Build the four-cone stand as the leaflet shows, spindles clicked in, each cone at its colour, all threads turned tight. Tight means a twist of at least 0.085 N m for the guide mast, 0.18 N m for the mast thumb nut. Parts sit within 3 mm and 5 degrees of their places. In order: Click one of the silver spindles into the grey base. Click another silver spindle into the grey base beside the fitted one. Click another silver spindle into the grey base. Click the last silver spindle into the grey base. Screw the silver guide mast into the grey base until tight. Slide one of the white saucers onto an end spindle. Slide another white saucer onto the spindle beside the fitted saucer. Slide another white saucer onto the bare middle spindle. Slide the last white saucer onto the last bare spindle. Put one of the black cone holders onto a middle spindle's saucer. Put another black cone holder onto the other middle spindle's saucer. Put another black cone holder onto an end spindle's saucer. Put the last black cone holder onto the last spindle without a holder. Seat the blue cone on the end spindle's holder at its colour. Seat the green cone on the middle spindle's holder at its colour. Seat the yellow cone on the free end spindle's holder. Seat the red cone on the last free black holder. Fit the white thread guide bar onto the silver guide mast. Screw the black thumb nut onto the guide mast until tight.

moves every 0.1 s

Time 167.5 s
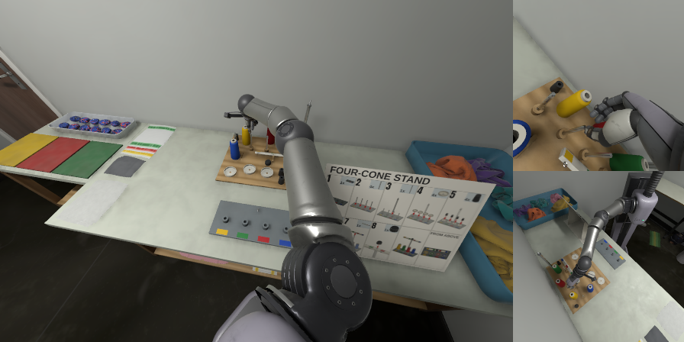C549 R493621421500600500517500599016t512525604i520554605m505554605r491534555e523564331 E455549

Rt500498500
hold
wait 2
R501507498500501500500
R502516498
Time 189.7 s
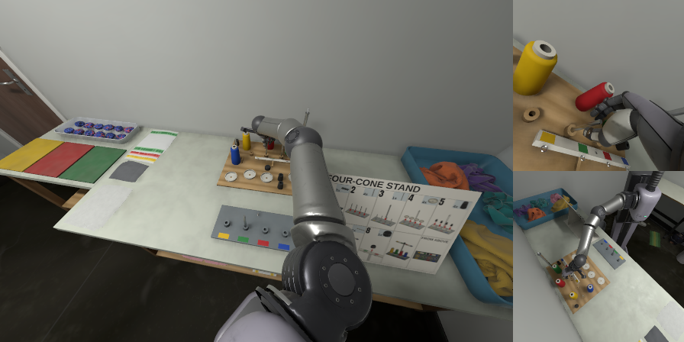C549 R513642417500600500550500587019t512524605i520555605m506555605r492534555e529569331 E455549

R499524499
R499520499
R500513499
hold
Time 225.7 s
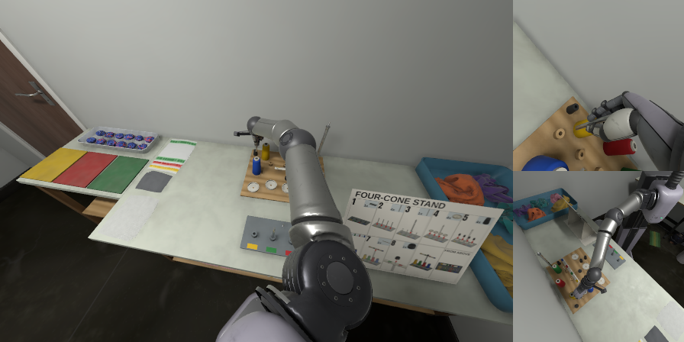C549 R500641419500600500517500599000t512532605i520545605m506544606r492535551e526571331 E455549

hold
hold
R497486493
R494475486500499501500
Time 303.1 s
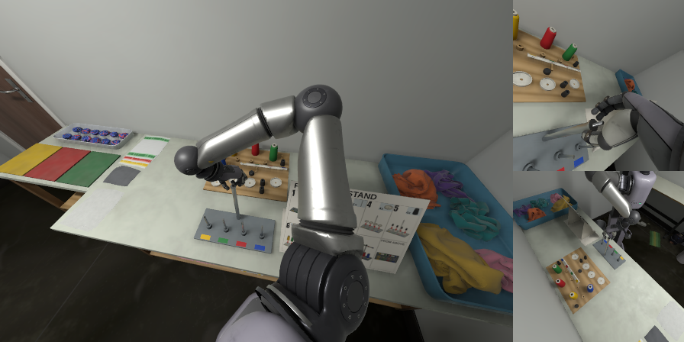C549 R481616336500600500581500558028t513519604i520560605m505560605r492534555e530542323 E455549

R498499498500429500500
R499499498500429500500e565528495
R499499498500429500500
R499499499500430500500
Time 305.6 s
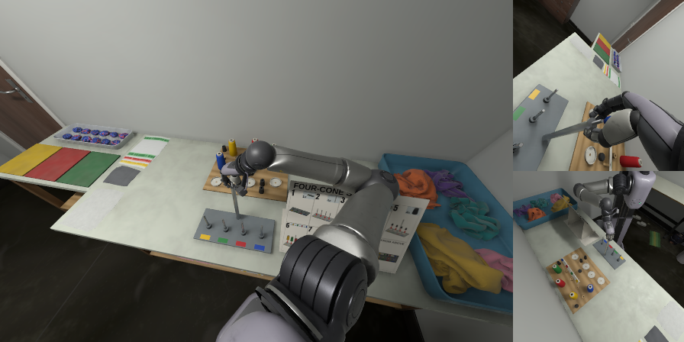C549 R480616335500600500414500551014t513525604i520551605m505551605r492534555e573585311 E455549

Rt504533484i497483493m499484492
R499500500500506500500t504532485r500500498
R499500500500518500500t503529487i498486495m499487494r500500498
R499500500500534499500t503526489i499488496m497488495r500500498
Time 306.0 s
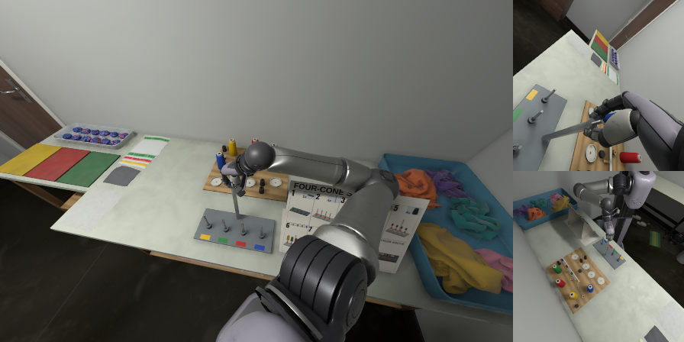C549 R480616335500600500418500557012t513525604i519549605m507550604r492534552e572585311 E455549

R499500500500549499500t502522492i499490497m497490496r500500498
R499500500500560499500t501515495i499494497m498493497r500500498
R499500501501567500500t501510497i499495498m500496498r500500498e448421528
R500500501501571501500t501508498i499497499m500497499r500501498
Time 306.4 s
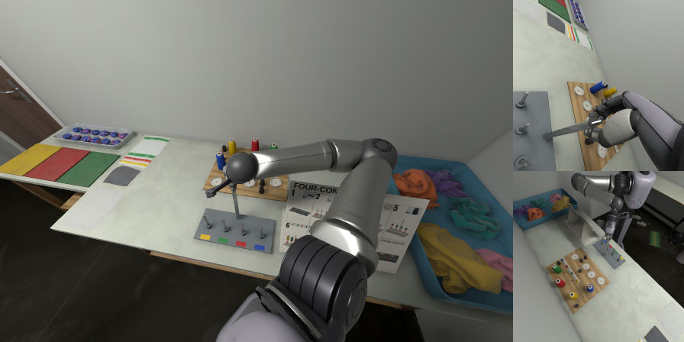C549 R480616335502600499469502595013t513525604i520550605m505550605r492534549e562564320 E455549

R499500501502572501500t501509498i499496499
R499500500502572500500t502514496i499494498m500494498
R499500500502571500500t502518494i499493497m500493497r500501499
R500500499501571500500e443479502
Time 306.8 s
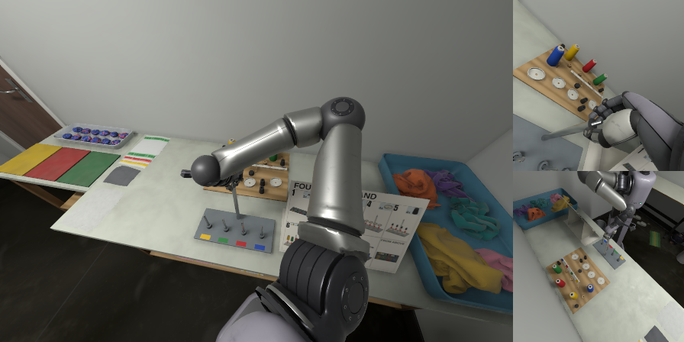C549 R481616336501600500552500586013t512524604i520549605m505550605r492535548e539547325 E455549

R500500499501572500500t503519494i499493498m500493497e451480497
R500500499501572500500t503520493m500492496
R499500499501572500500i498492497
R499500499500572501500t503519494i498492497
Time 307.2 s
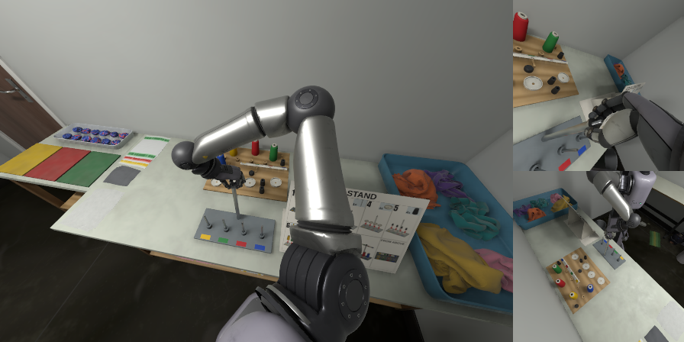C549 R481616336501600500599499517012t512525604i520549605m505550605r492536547e524543324 E455549

R500500500500572501500t503517495m500492497
R500500499501572501500
R499500499501572500500t504516495i498493498
R499500499500572500500t504515496m499492497
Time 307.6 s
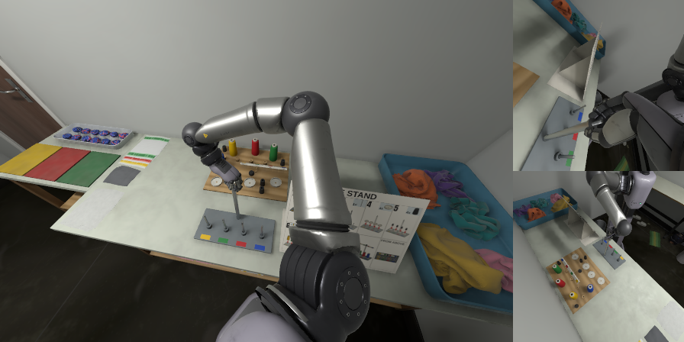C549 R481616335501600501577500436013t512525604i520550605m505551605r492536547e525546326 E455549

R499500500500572501500t503513496i499494498m499493497
R499500500501572501500t503512497e545513500
R499500500501572501500t502511497m500494498
R499500500500572501500
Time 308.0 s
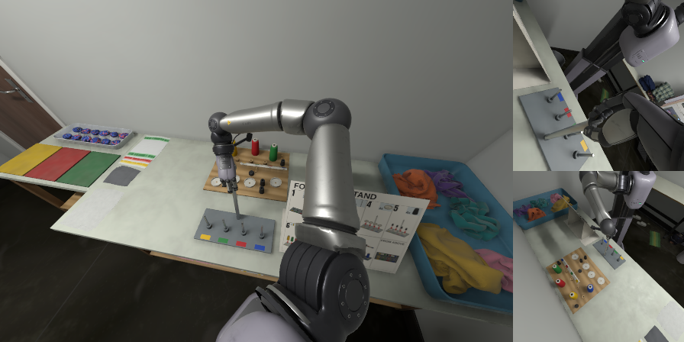C549 R481616335501600501502501400013t513525604i521550605m505550605r492536547e538550326 E455549

R499500500500572501500
R500501500500571501500t502510497e565530481
R499501499500570501500e564554479
R498501499500566501500
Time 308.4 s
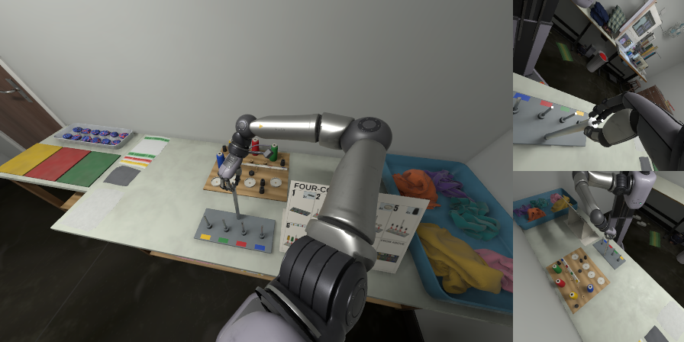C549 R481616335502600500426502432013t513526604i521550605m505551606r492536547e560559321 E455549

R497500500500556502500e540571480
R497500500501542502500t502511497i498492497m500492496e524553484
R498500500501524501500
R499500500501511500500t502513496
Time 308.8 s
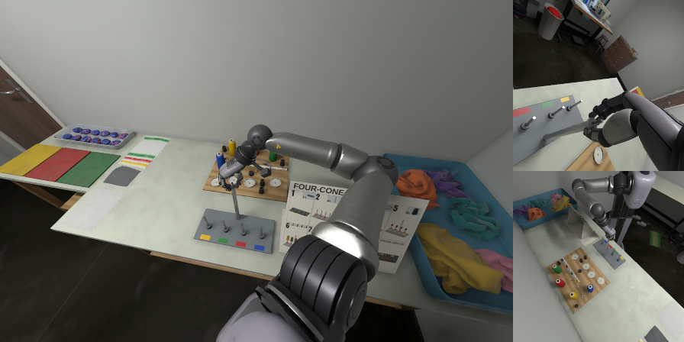C549 R480616335501600499402500481013t513525604i520550605m505550605r492536547e570578315 E455549

R499499500501503500500t502515495m500493497
Rt502516495i498492497
R499500500m500492497
Rt502516495
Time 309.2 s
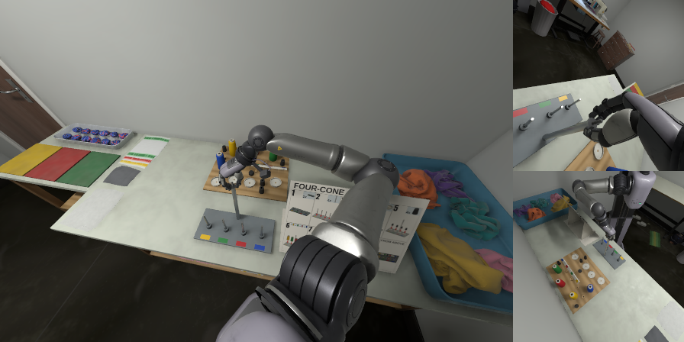C549 R480616335500600500401500484013t513525604i520550605m505550605r492536547e570579314 E455549

Rt502514496i498493498m500493497
Rt501506499i499497499m500497499
Rt500499500i500501500m500501500
Rt500498500i500502500m500502500
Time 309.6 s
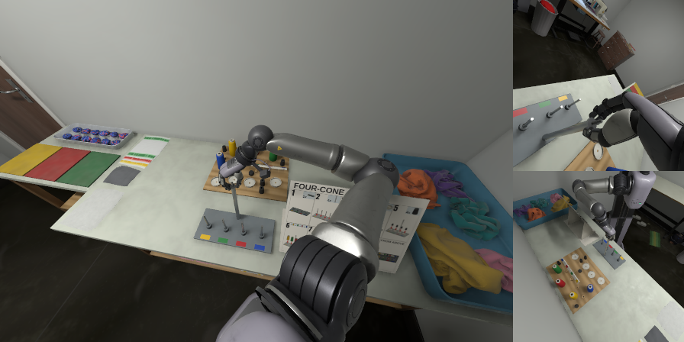C549 R480616335500600500401500483015t513523605i520551605m505551605r492536547e570579314 E455549

Rt500497500i500503500m500503500
Rt500497500i500504500m500504500
Rt500497500i500506500m500506500r500499503
Rt499499500m500505500r500498505
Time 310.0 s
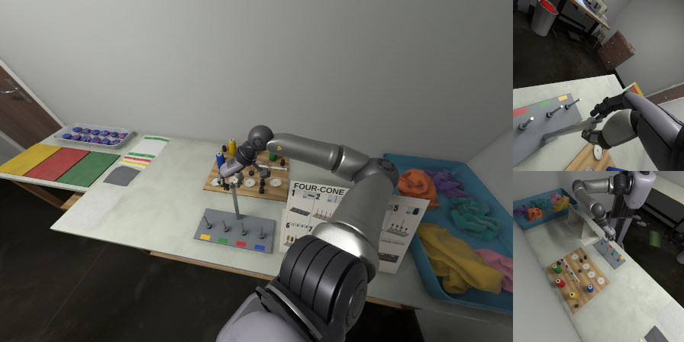C549 R480616335500600500401500483024t513520605i520557605m505556605r492535549e570579314 E455549

Rr500498505
Rr500499505
R499499499500499500500t500499500i500502500m500502500
R500499499500490500500m500502500
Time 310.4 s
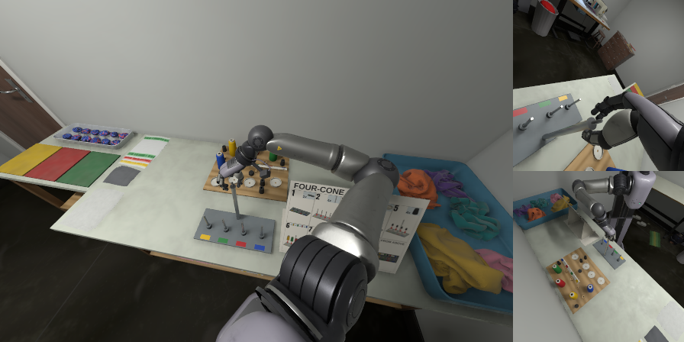C549 R480616335500600500402500482027t513520605i520559605m505559605r492533554e570579314 E455549

R500500499500477500500
R500500499500459499500t500499500r500500501
R500500500500445499500e464450522
R499499500500436500500
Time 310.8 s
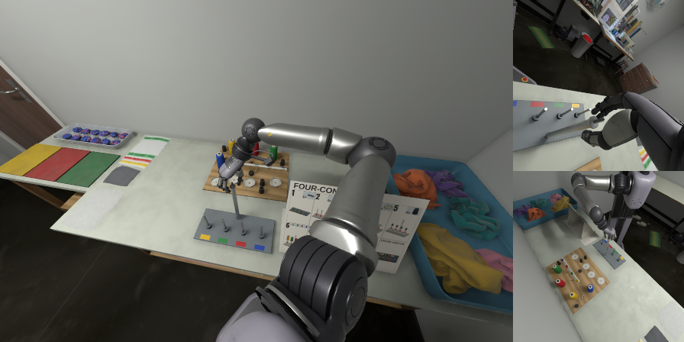C549 R481617335502600501422502438029t513519605i520560605m505560605r492533555e564567319 E455549

R497499499499431501500
R497499498499429501500
R498499498499429501500
R499499498499429500500
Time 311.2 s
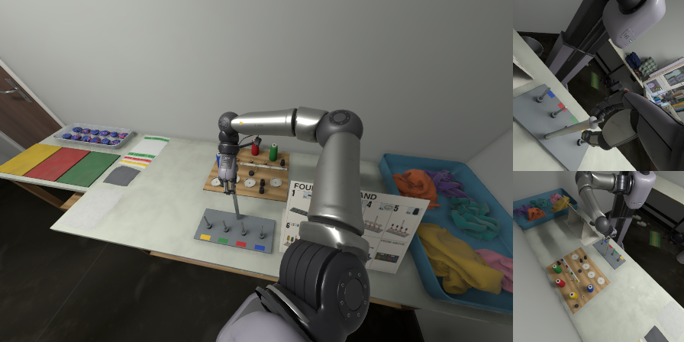C549 R481617335501600501495501400029t513519605i520560605m505560605r492533555e544555326 E455549

R500499499499429500500
R500499499499430500500
R500499499499430500500
R500499499499430500500e471483495
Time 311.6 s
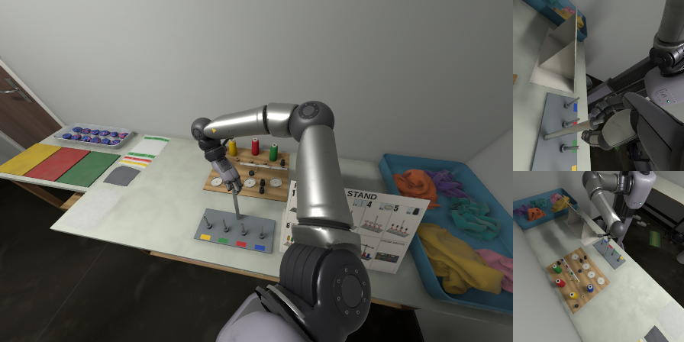C549 R481617335500600500571500430029t513519605i520560605m505560605r492533555e529551327 E455549

R499499499500429500500e476474490
R500499500500430500500
R500499500500430499500
R500499500500430499500
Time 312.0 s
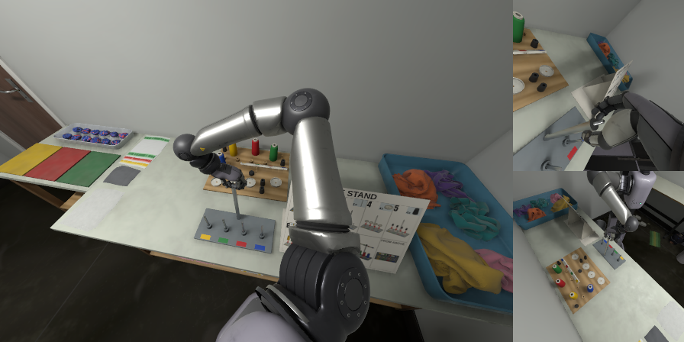C549 R481616336500600500600500507029t513519605i520560605m505560605r492533555e524544325 E455549

R500499499500430500500
R499499499500430500500
R499499498500430500500
R498498498500429500500
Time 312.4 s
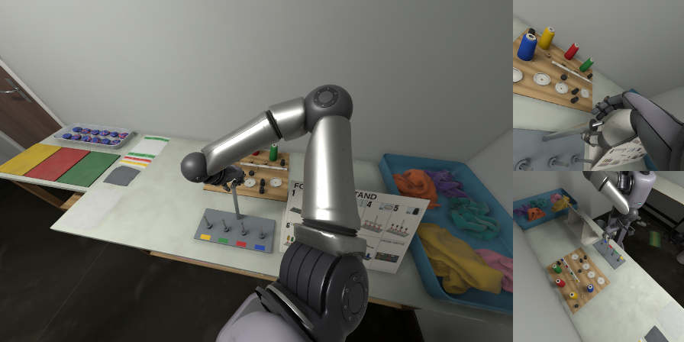C549 R481617336500600500561500579029t513519605i520560605m505560605r492533555e532542323 E455549

R499499498500429499500e562523495
R499499499500430499500
R499499499500430500500
R498499498500432500500
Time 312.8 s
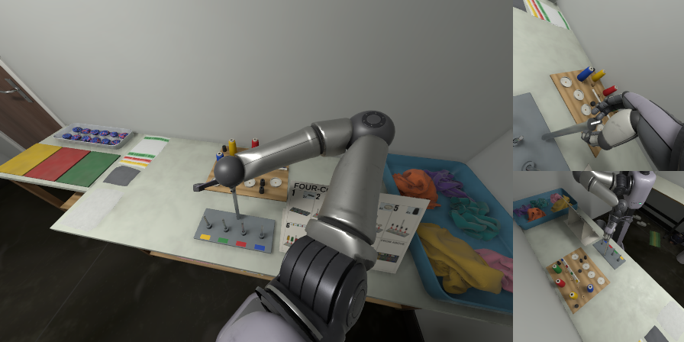C549 R481616336501600499482501598029t513519605i520560605m505560605r492533556e556553320 E455549

R497499497501435500500e557600478
R497500497501442500500e537585477
R499500500501452500500
R500500501501466500500
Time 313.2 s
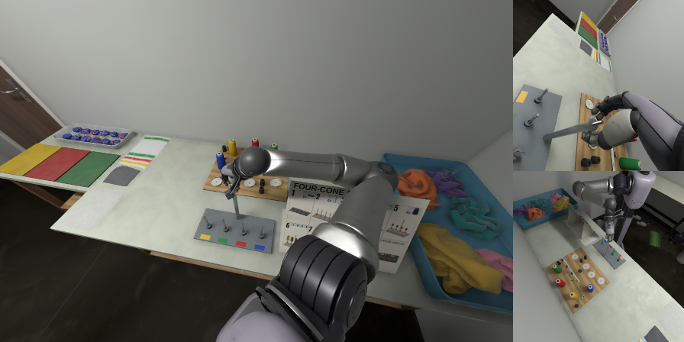C549 R480616335501600499425501566029t513519605i520560605m505560605r492533556e571581313 E455549

R500499501501481501500
hold
hold
hold
R499500499500500499500
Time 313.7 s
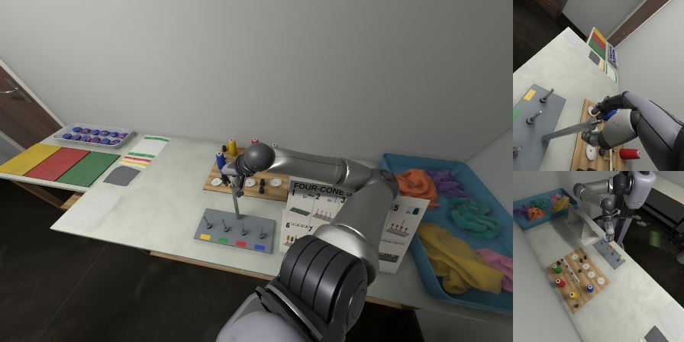C549 R480616336500600500418500557029t513519605i520560605m505560605r492533556e573585311 E455549

hold
hold
Rt500505500i500496500m500496500
Ri500489500m500490500
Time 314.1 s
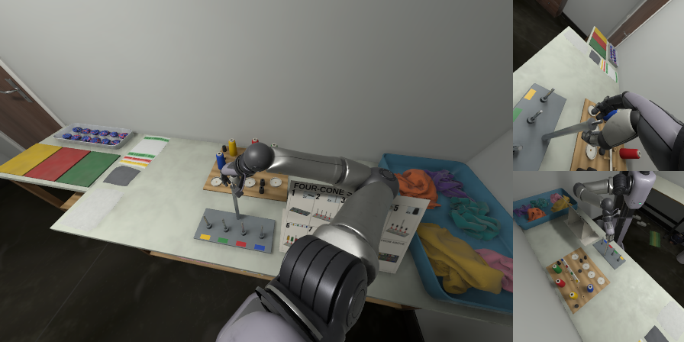C549 R480616335501600500418500557027t513520605i520559605m505559605r492533556e572584312 E455549

Rt500505500i500494500m500495500
Rt500502500i500494500m500495500
Rt500504499i500498499m500499499
Rt501516495i499493497m500494497r500501498
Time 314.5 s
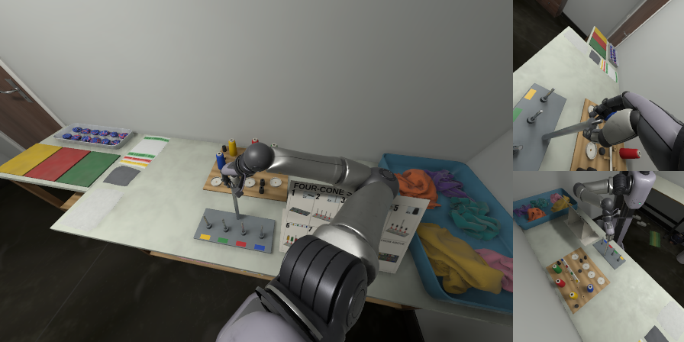C549 R480616335501600500418500557016t513523605i520551605m505552605r492533555e572584312 E455549

Rt503529488i498487495m499488494r500500497
Rt505535482i497483493m499485492
R498499500500502500500r500500498
R498499500500512500500t505535482i496482492m500485493r500500498
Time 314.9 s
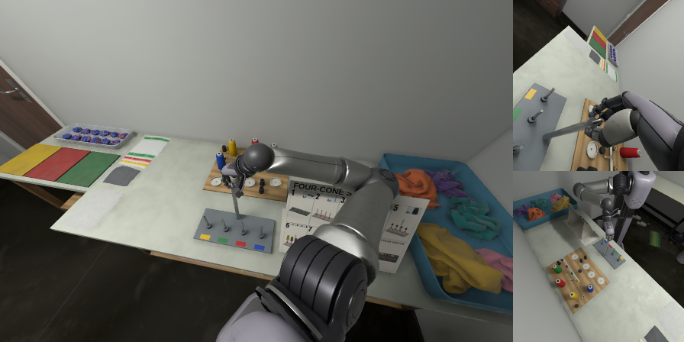C549 R480616335501600500419501558010t512527604i521550605m503549603r492534552e572584312 E455549

R498499500500525500500t505534482m501486493r500500498
R498499500500543500500t505531484i495484493m501488494r500500498
R498499500500556500500t505527488i493488495m501491496r500500498
R497499500501565500500t506522491i493490496m501493497r500500498
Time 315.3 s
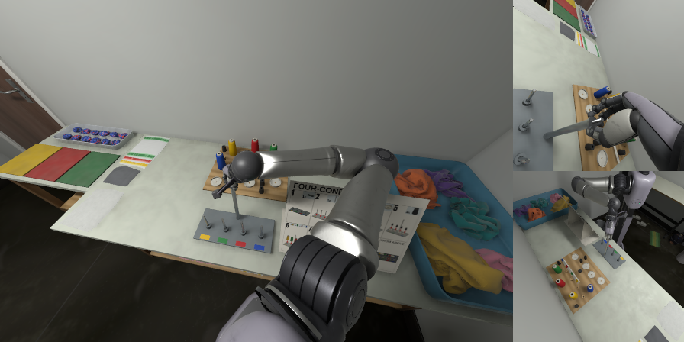C549 R480616335501600498458502591010t510527604i522550605m504549604r492534550e567573317 E455549

R498499500502568500500t506519493i495490496m501494497r500501498
R498499500502569500500t506516495i497491497m501495498e427437519
R498499500502570500500t505515495m500495498
R498499500501570500500t505515495m500496498r500501499
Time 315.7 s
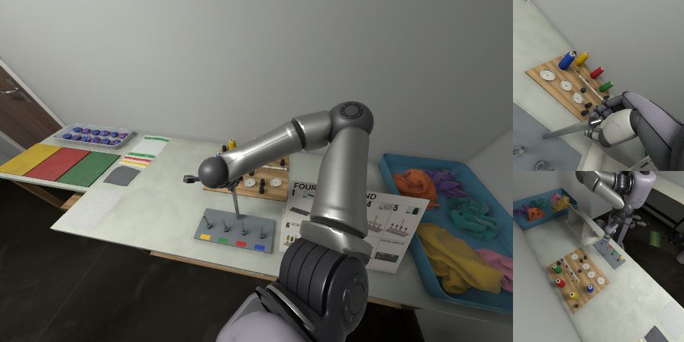C549 R481616336500600499537501593012t511525604i520550605m505549604r492535548e545550324 E455549

R498500500501570499500e442480504
R499500500501570499500t505519494i498490496m500495498e450484500
R499499500501570499500t506523492i497488495m500493497r499501499e457483496
R499499500501570499500t506525490i497487494m500492496
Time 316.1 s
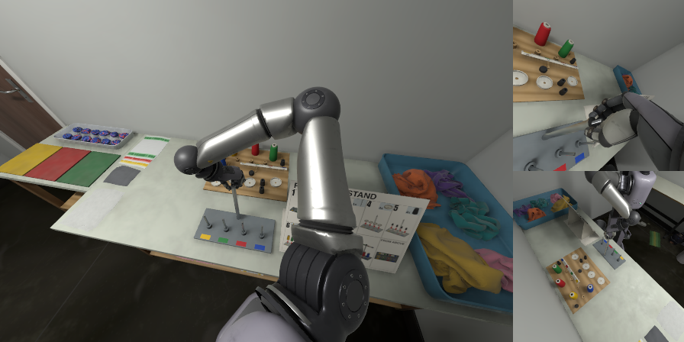C549 R481616335500600499594500535012t512525604i520550605m505549604r491536547e528543325 E455549

R499499500501570500500
R499499500501570500500t506524490
R499499500500569500500t506524490i498486494
R500499500500569499500
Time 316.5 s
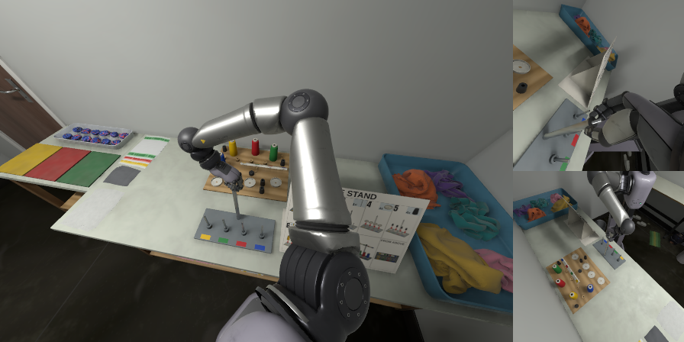C549 R481617335499600500589500455011t513526604i520551605m505549604r491536547e523544325 E455549

R500499500500570499500
R500499500500570499500e529513504
R501499500500570500500
R501499500500570500500
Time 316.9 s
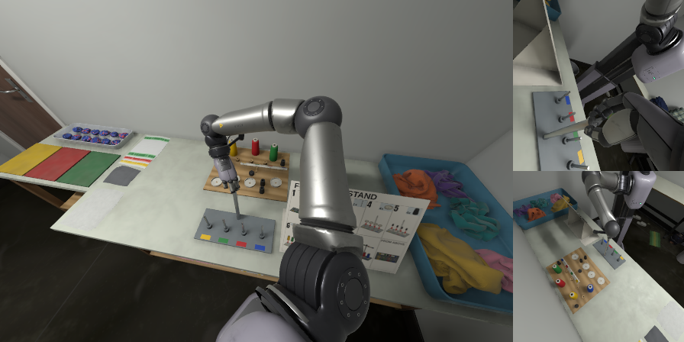C549 R481617335500600501528501404011t513527604i521551605m505549604r491536547e531548326 E455549

R501499499500570500500
R500499499500570500500
R500499499499570500500i497485494m500489495
R500499499499569500500e565534481
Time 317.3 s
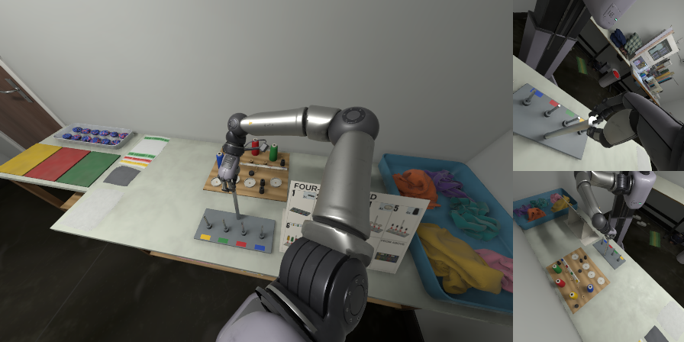C549 R481617335501600501448501415010t508528603i521550605m506551604r491536547e549552323 E455549

R499499498499567500500e563558480
R498499498500557501500t513522491
R498498499500546502500
R498498499500529501500t517520492i496488495
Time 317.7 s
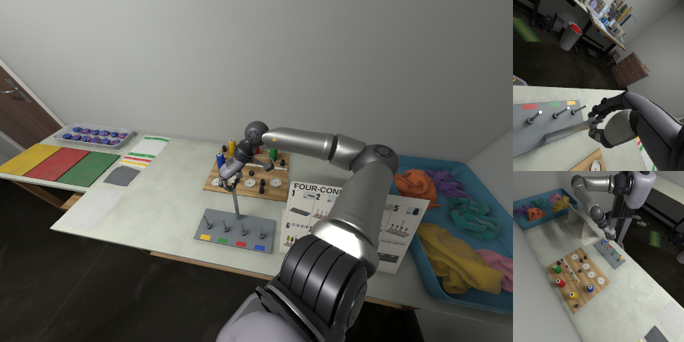C549 R480617335500600500407500463009t505528603i522549605m506550604r491536547e567571317 E455549

Rt517519493i496489496
R499498498500505500500t517518493m498491496
Rt516517494i496488495m499495498
Rt514516494i496489495m499500500
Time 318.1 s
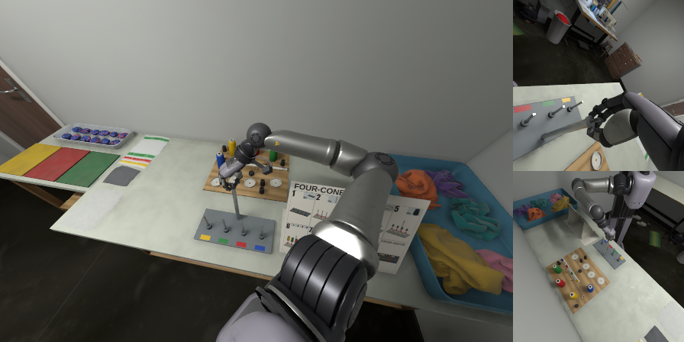C549 R480617335500600500405500470007t509528603i520551605m505544602r491536547e569575315 E455549

Rt512514495i497489496m500503501
R501499495t506507498i499494498m500501500
Rt499500500i501500500m500499499
Rt500498500i501501500m500500499
Rt501497500i501502500m500502500
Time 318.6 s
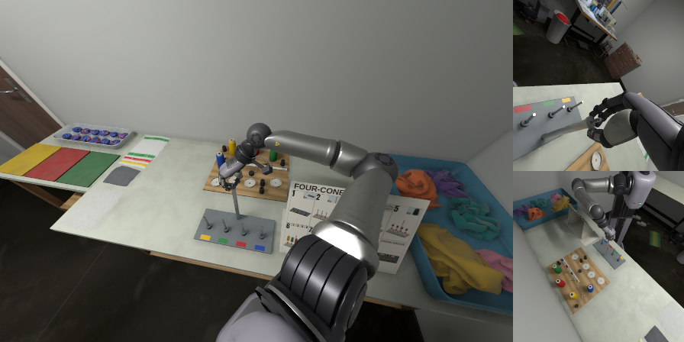C549 R480617335500600500405500470010t507526603i520552606m504546602r491536547e569576315 E455549

Rt502497500i501503500m500503500
Rt503493500i500507500m500510501r500499502
Rt504492501m501512502r500499504
Rt504495501i499504500m501512503r501499504
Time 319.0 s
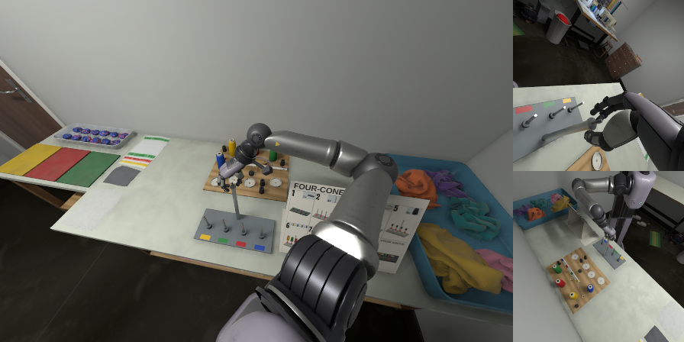C549 R480617335500600500405500470025t510520604i521558605m505555603r491535548e569576316 E455549

Rt502499501m501505502r501499505
Rt501501500m500501501r500499504
Rr500499504
hold
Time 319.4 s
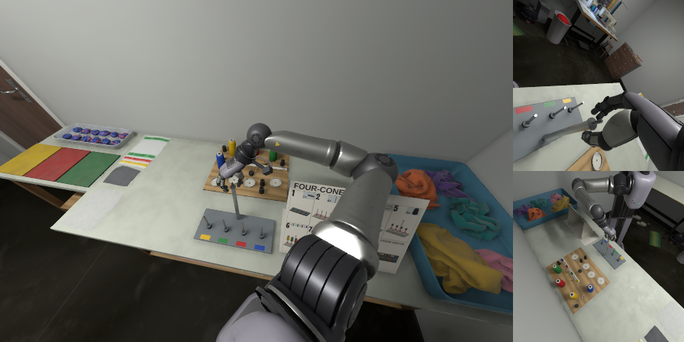C549 R480617335500600500405500470029t512519604i520560605m505560605r491534554e569576315 E455549

hold
R499487499
R499474499500498500500t500496500i500504500m500504500
R500459500500489500500t500487500i500513500m500513500e493479506
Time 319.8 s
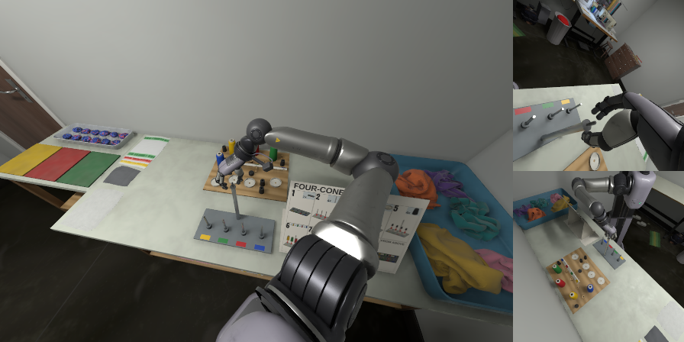C549 R480611335500600500405500469033t512517604i520562606m505562605r492534555e569575316 E455549

R502453500500478500500t501481500i500519500m500519500e488470508
R505457502500468500500
R507465504500462500500
R511478507500459500500t500497500
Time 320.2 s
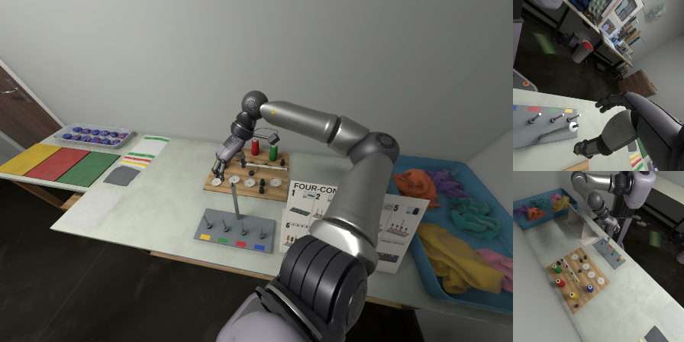C549 R482597336500600500423500436067t513500604i520579606m505579605r492534555e564564319 E455549

R514488510500458500500
R517499511500458500500
R519507513500458500500
R521515514500458500500
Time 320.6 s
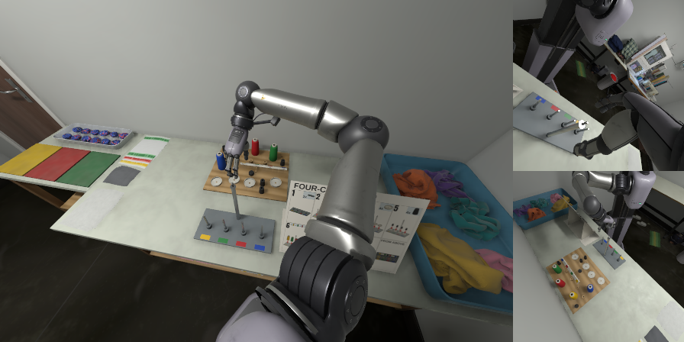C549 R489597341500600500464500407068t513499604i520580606m505580605r492534555e555556322 E455549

R521520515500458500500
R519525516500458500500
R515528518500458499500
R510532520500458499500
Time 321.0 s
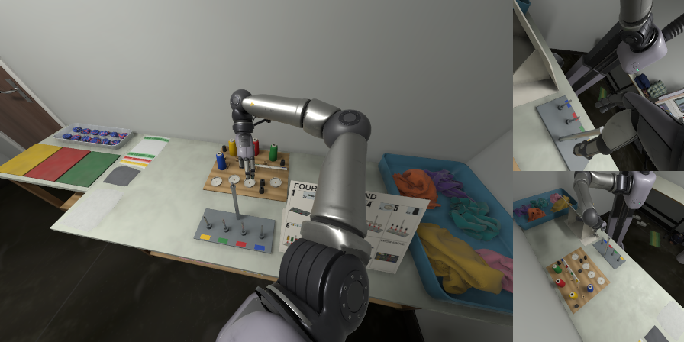C549 R495606347500600500513500401068t513499604i520580606m505580605r492534555e547555325 E455549

R505534522500458500500
R500538524500458500500
R496541525500459500500
R490544527501459500500
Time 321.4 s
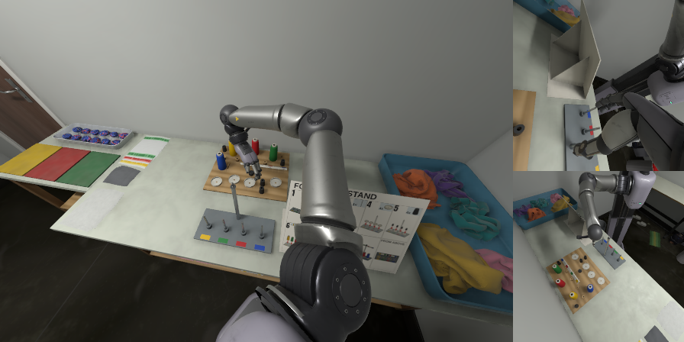C549 R495620355501600499559499419068t513499604i520580606m505580605r492534555e535556328 E455549

R486547529501458500500
R481549530501458501500
R478550531500458501500
R476550530500459501500
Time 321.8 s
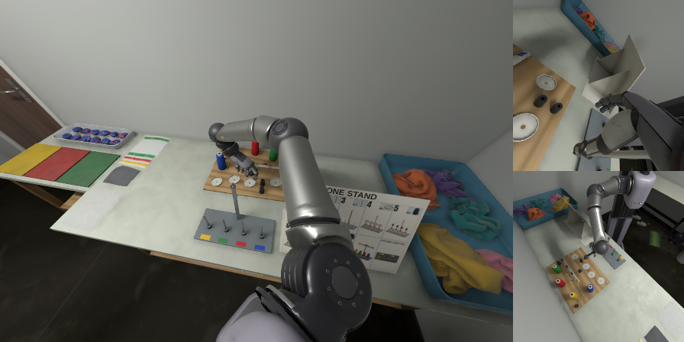C549 R489637366500600499591499457068t513499604i520580606m505580605r492534555e519562330 E455549

R476549529501459500500
R478546527501458500500
R481542524501458501500
R484536520501458501500
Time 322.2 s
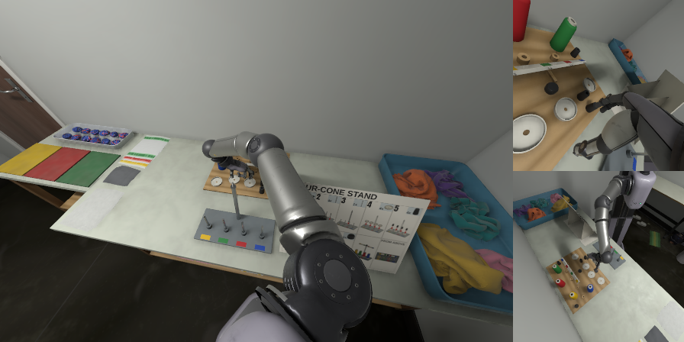C549 R482653376501600499600499506068t513499604i520580606m505580605r492534555e506572329 E455549

R487530516501459501500
R491522511501464501500
R494515506500471501500
R497507502500482501500
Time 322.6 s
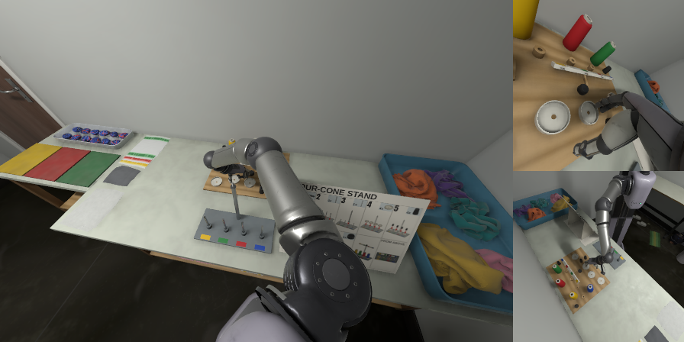C549 R479661380500600499589500546068t513499604i520580606m505580605r492534555e505575329 E455549

hold
R500499499501497500500
R500499499
hold
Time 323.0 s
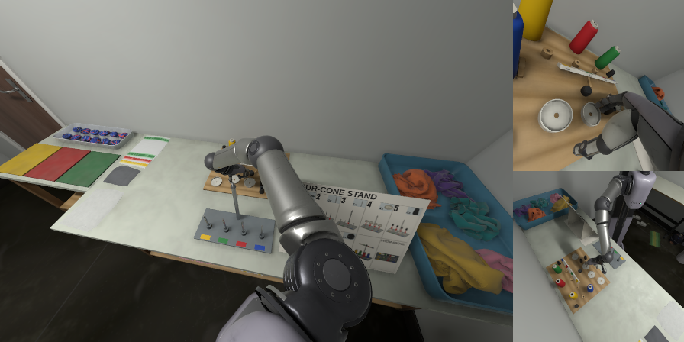C549 R479662380500600500587500550068t513499604i520580606m505580605r492534555e506574329 E455549

hold
B504502500
B514509500
B527517500
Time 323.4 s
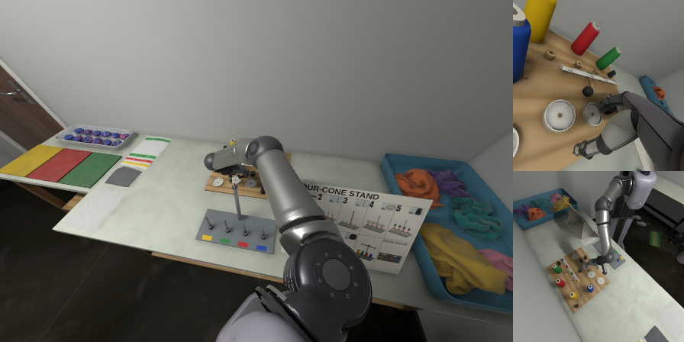C549 R477661380500600500587500550068t513499604i520580606m505580605r492534555e505574329 E455549

B537524499
B543527499
B542527499
B536523500
